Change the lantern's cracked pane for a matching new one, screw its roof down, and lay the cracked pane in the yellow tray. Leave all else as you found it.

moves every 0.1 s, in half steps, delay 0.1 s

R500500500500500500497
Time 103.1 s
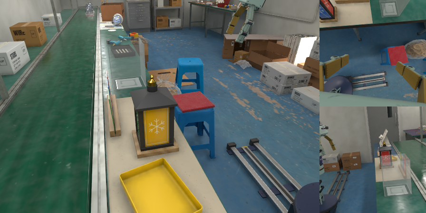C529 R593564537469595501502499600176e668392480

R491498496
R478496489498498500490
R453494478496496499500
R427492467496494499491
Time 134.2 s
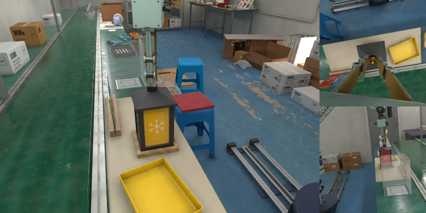C529 R492569422500600500485500401039e597429418

R500500500500582500500
R500500502500582500500
R500500500500580500500
R500500500500582500500
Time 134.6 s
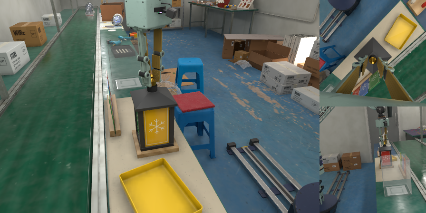C529 R492569422500600500431500427039e597429418

R500500500500582500500
R500500500500582500500
R500500500500580500500
R500500500500582500500
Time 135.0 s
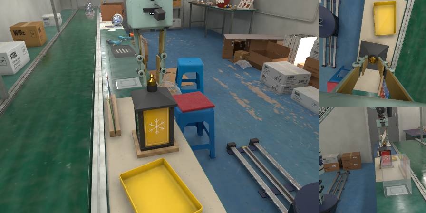C529 R492569422500600500402500480039e597429418

R500500500500582500500
R500500500500576500500
R500500500500548500500
hold
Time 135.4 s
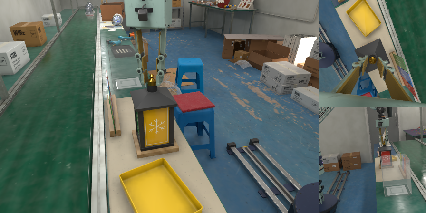C529 R492569422500600500407500538039e596430418

R500500500500502500500
R500500500500500500461
hold
hold
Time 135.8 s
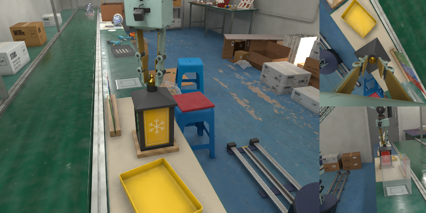C529 R492569422500600500411500545039e596430418

hold
hold
hold
R500500500500494500500
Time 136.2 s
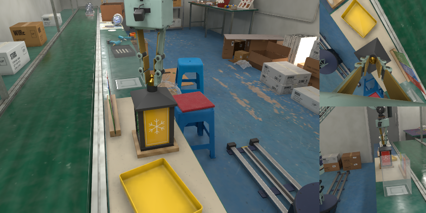C529 R492569422500600500411500545028e596430418

R500500500500466500500
R500500500500436500500
R500500500500420500500
R500500500500418500500
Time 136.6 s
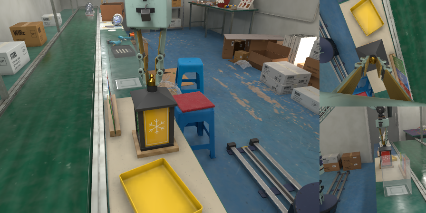C529 R492569422500600500401500515028e596429418

R500500500500418500500
R500500500500418500500
R500500500500418500500
R500500500500418500500
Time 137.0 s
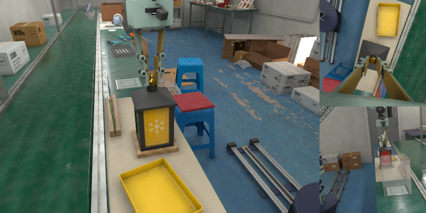C529 R492569422500600500410500456028e597429418

R500500500500418500500
R500500500500418500500
R500500500500418500500
R500500500500418500500
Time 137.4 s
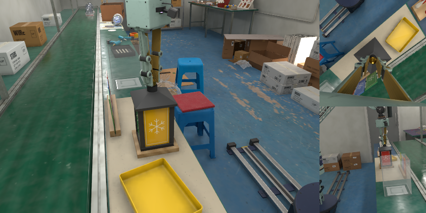C529 R492569422500600500452500412028e597429418

R500500500500418500500
R500500500500418500500
R500500500500418500500
R500500500500418500500
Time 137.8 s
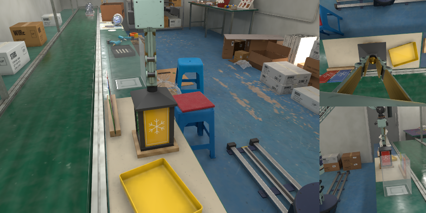C529 R492569422500600500511500401028e597429418

R500500500500418500500
R500500500500418500500
R500500500500418500500
R500500500500418500500
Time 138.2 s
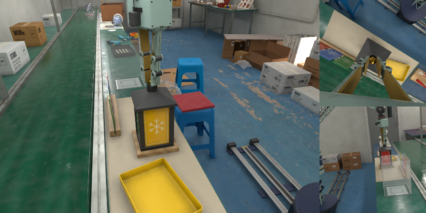C529 R492569422500600500565500424028e596429418

R500500500500418500500
R500500500500418500500
R500500500500418500500
R500500500500418500500
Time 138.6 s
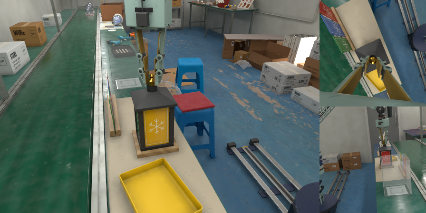C529 R492569422500600500597500475028e596430418

R500500500500418500500
R500500500500418500500
R500500500500418500500
R500500500500418502500
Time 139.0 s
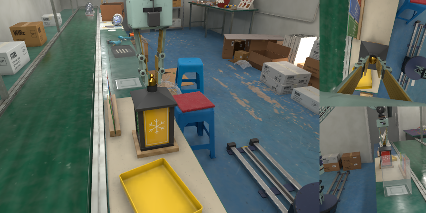C529 R492569422500600500594500535028e596430418

R500500500500418502500
R500500500500418500500
R498500500500418500500
R500500500500418500500
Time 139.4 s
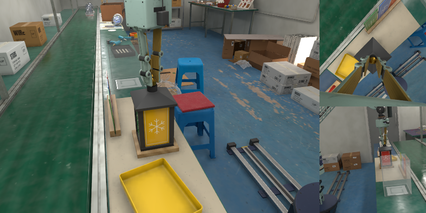C529 R492569422500600500557500582028e596430418

R500500500500436500500
R500500500500468500500
hold
hold
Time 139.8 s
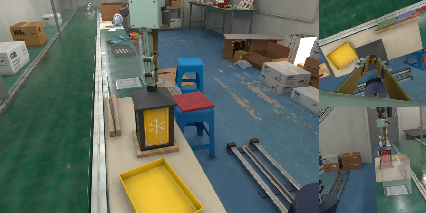C529 R492569422500600500523500597028e596430418

R500500500500500500511
hold
hold
hold
hold
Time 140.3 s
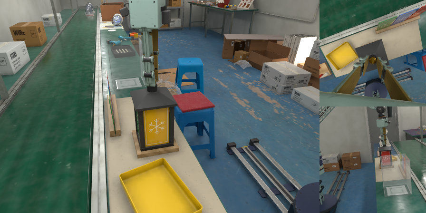C529 R492569422500600500523500597039e596429418

hold
R500500500500506500500
R500500500500534500500
R500500500500564500500
R500500500500580500500
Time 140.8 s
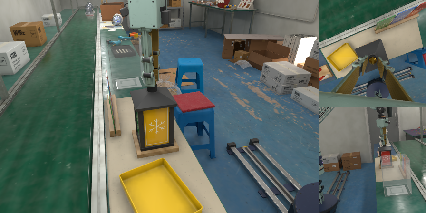C529 R492569422500600500533500595039e596430418

R500500500500582500500
R500500500500584500500
R500500500500584500500
R500500500500582500500
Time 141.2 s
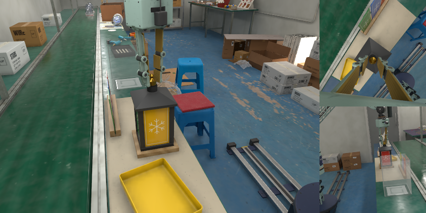C529 R492569422500600500580500559039e596429418

R500500500500582500500
R500498500500582500500
R500498500500582500500
R500500500500582500500
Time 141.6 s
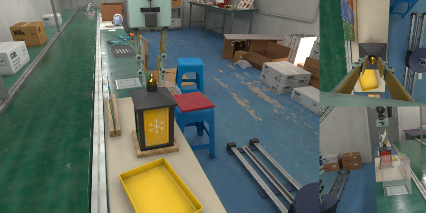C529 R492569422500600500600500503039e597429418

R498502500500580500500
R498500500500580500500
R500500500500582500500
R502500500500582500500
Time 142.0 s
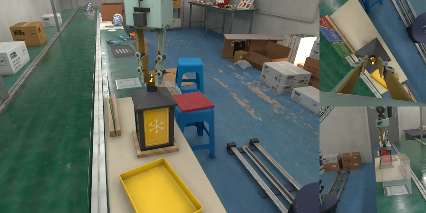C529 R492569422500600500584500445039e597429418

R500500500500582500500
R500500500500582500500
R500500500500582500500
R500500500500582500500
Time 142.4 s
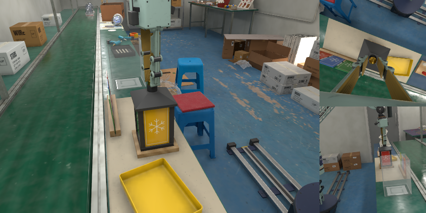C529 R492569422500600500537500407039e597429418

R500500500500582500500
R500500500500582500500
R500500500500582500500
R500500500500580500500
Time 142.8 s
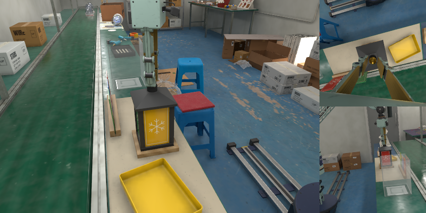C529 R492569422500600500477500403039e597429418

R500500500498580500500
R500500500498582500500
R500500502500582500500
R500500500500582500500
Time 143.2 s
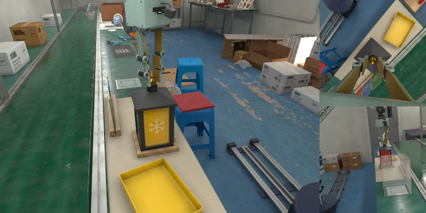C529 R492569422500600500426500433040e597429418

R500500500500582500500
R500500500500582500500
R500500500500582500500
R500500500500582500500
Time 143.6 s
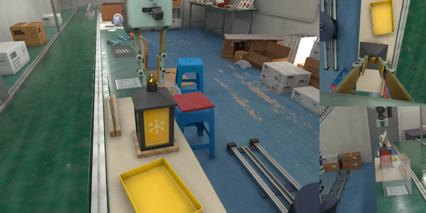C529 R492569422500600500401500487039e597429418

R500500500500582500500
R500500500500564500500
R500500500500532500500
hold
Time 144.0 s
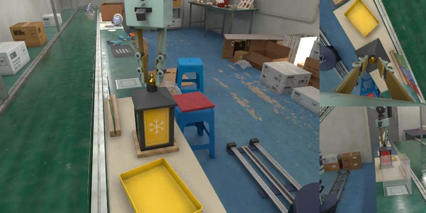C529 R492569422500600500409500542039e597429418

hold
R500500500500498500461
hold
hold
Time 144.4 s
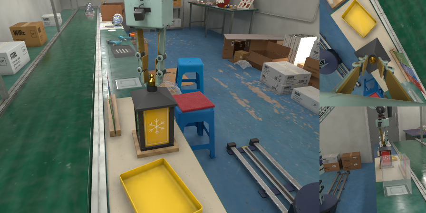C529 R492569422500600500411500545039e597429418

hold
hold
hold
R500500500500482500500
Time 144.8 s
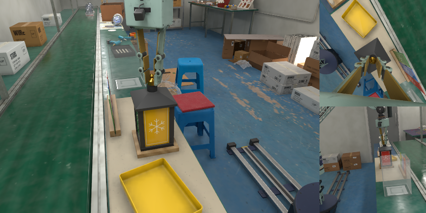C529 R492569422500600500411500545029e597429418

R500500500500450500500
R500500500500426500500
R500500500500418500500
R500500500500418500500
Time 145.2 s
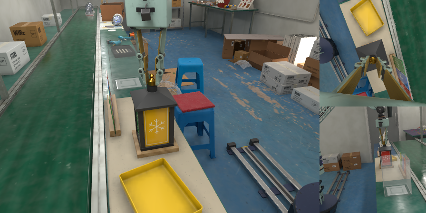C529 R492569422500600500401500515029e597429418

R500500500500418500500
R500500500500418500500
R500500500500418500500
R500500500500418500500
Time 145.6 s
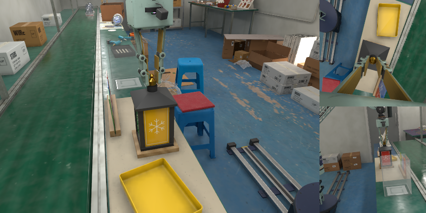C529 R492569422500600500410500455029e597429418

R500500500500418500500
R500500500500418500500
R500500500500418500500
R500500500500418500500
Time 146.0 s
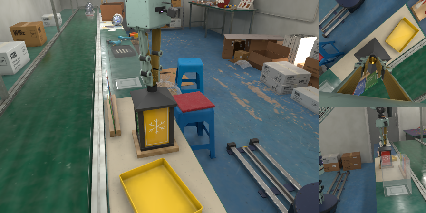C529 R492569422500600500452500412029e596429418

R500500500500418500500
R500500500500418500500
R500500500500418500500
R500500500500418500500
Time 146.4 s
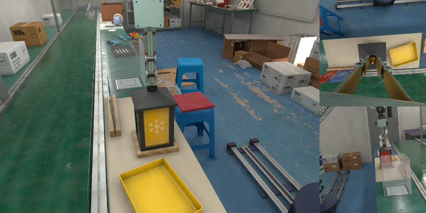C529 R492569422500600500510500401029e596429418

R500500500500418500500
R500500500500418500500
R500500500500418500500
R500500500500418500500
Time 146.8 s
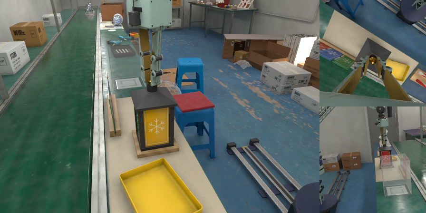C529 R492569422500600500565500424029e596430418

R500500500500418500500
R500500500500418500500
R500500500500418500500
R500500500500418500500
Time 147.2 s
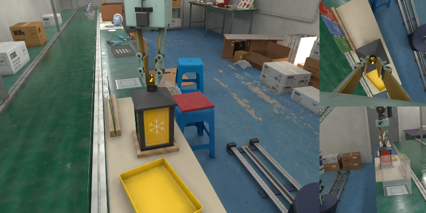C529 R492568422500600500597500475029e596429418

R500500500500418500500
R500500500500418500500
R500500500500418500500
R500500500500418500500
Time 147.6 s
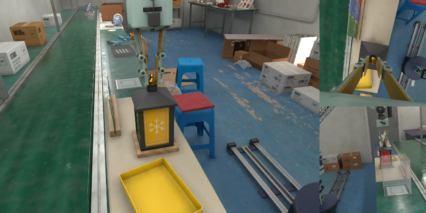C529 R492568422500600500594500535029e597429418

R500500500500418500500
R500500500500418500500
R500500500500418500500
R500498500500424500500
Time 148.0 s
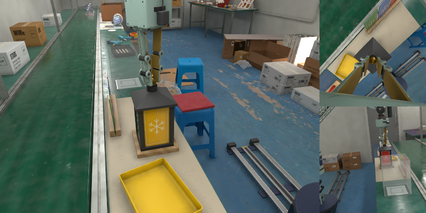C529 R492568422500600500557500582029e597429418

R500496500500452500500
R500492500
hold
hold
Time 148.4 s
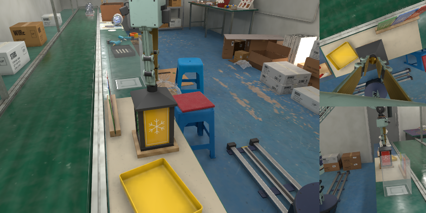C529 R492568422500600500523500597029e597429418

hold
R500484500
R499466504
R500452518500502500500
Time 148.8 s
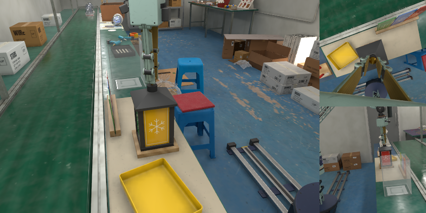C529 R492565422500600500524500597029e597428418

R502456541500506500500
R504476572498512500500
R505500597498516500500
R503522607498518500500
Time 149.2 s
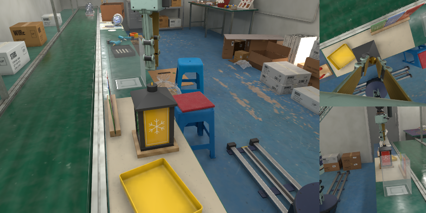C529 R493558432500600500530500596029e600425422

R503532605500518500500
R505544597502518500500
R505562587504518501500
R504580572504516501500
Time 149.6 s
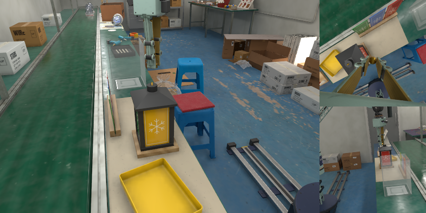C529 R493566454500600498542501591029e598429435

R503590558504512501500
R501600545504512501500
R503602537502510502500
R502602531502508502500
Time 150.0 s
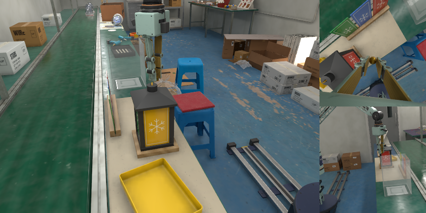C529 R494585466501600499551500586029e593439443

R503606527502508502500
R500608518
R500608510504504503500
R499606504
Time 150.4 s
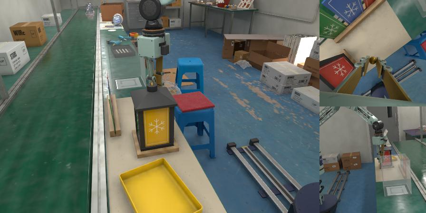C529 R494608471501600499555500584029e586452448

R500600500
R500578498
R501556496
R501536496
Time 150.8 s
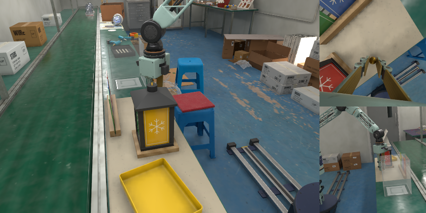C529 R494627472501600500556499583029e581464450

R498524498500500502517
R500512500
hold
hold
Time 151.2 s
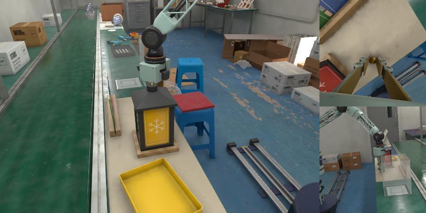C529 R494631471500600500556500583038e579467450

hold
hold
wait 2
R500482500
R500462498
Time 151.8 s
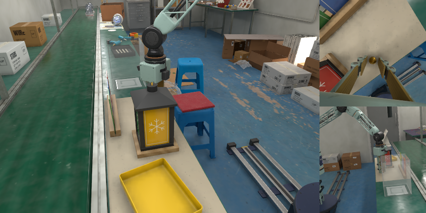C529 R494631471500600500556500583046e579467450

R500428498502500502500
R501404496503500505503
R500388492508500512500
R499388485514502519505
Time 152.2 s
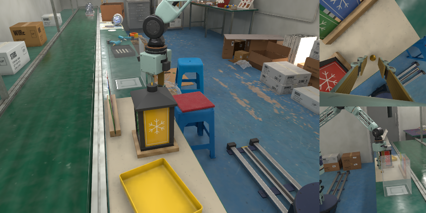C529 R494618471497600501556501583046e584456448

R500392482519502526500
R500394482521502529500
R500406482521502527500
R498418481520502524504
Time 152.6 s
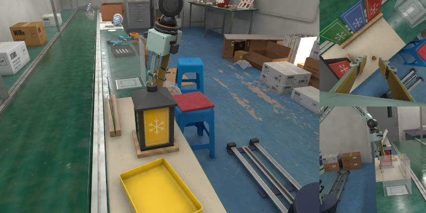C529 R494595468479597513556501583051e597433440

R497428483516502522500
R499436484512502519500
R501450484511502515500
R502458482512500513500
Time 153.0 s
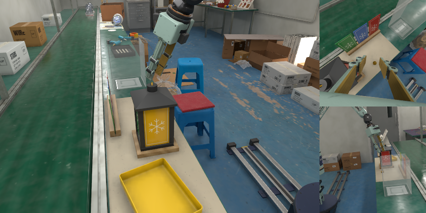C529 R494579464463590524557502582055e607419431

R500460478510500512500
R501466476510500512503
R501468476510498512500
R502470470509498514500
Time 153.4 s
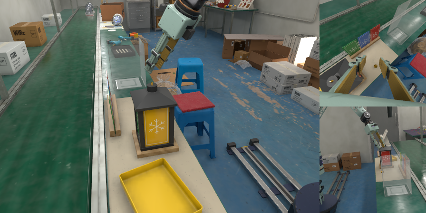C529 R494570460454584530557502582055e612413426

R503472466509498514500
R504474458510496512500
R504476450510494512500
R506480442509492514500
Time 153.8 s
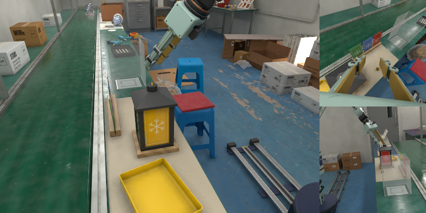C529 R495564453446577534554502584058e616408420

R508484422509488516500
R509486404511486518500
R509490396512484519500
R507498397513484517500
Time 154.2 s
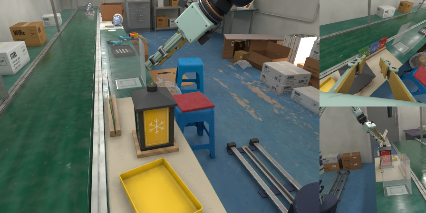C529 R496560437434567534547502588058e619406410

R501516423508488512500
R494536458505494507500
R490550488501496504500
R490554500
